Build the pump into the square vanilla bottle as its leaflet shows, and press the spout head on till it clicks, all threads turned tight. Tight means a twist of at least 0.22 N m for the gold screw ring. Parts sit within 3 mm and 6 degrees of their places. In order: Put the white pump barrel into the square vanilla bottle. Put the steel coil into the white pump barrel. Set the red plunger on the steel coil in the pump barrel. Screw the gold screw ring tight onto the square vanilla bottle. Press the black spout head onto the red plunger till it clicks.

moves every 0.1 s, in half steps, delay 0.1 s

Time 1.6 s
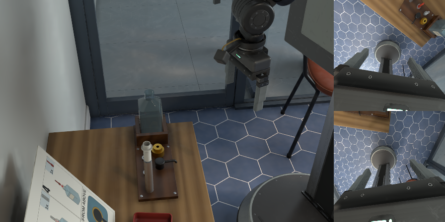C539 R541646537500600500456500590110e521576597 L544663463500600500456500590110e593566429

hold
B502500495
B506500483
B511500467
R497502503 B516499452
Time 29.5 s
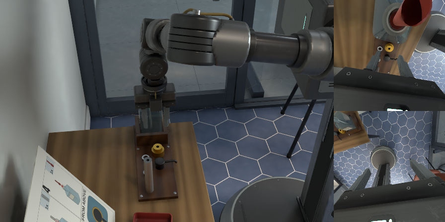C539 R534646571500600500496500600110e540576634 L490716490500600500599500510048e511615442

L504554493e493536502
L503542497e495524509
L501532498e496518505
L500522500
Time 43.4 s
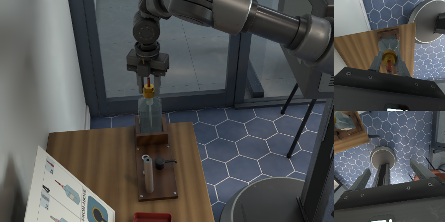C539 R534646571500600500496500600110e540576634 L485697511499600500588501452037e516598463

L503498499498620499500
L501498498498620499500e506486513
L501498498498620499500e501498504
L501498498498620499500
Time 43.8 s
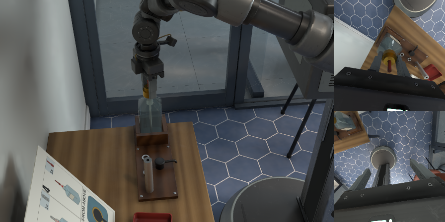C539 R534646571500600500496500600110e539576634 L485697511500600500524500403037e517595465

L501498498498622499500e501500503
L501498498498622499500e498504499
L501498498498620499500e498504499
L501498498498618499500e501498503
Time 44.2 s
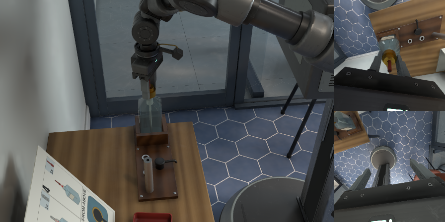C539 R534646571500600500496500600110e540576634 L485697511500600500445500416037e517596465

L501498498500616500500e501498503
L502498501500596500500e500500500
L502498501500572500510
L502498501500544500500
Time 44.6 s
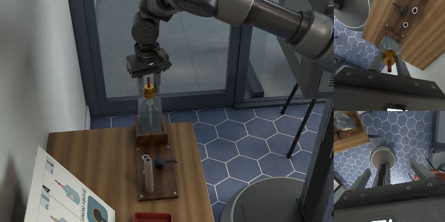C539 R534646571500600500496500600110e540576634 L485697511500600500404500473037e517596465

L500498500500526500500
L500498500500512500500
L500500500
hold
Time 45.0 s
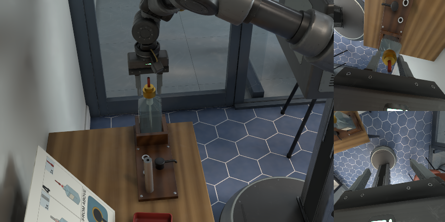C539 R534646571500600500496500600110e539576634 L485697511500600500401500489047e517595466

hold
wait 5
L500502500
hold
hold
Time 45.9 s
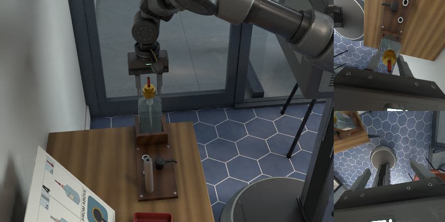C539 R534646571500600500496500600110e540576634 L485697511500600500401500489047e517595466

hold
L501500498500470500500
L501500498500440500500
L500500500500410500500
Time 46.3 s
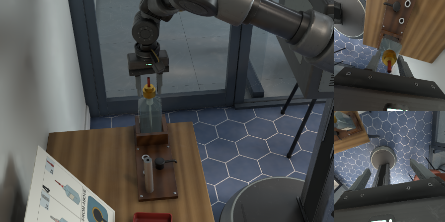C539 R534646571500600500496500600110e540576634 L485698511500600500404500471047e516596465

L500498500500392500500
L500500500500382500500
L500500500500380500500
L500500500500380500500
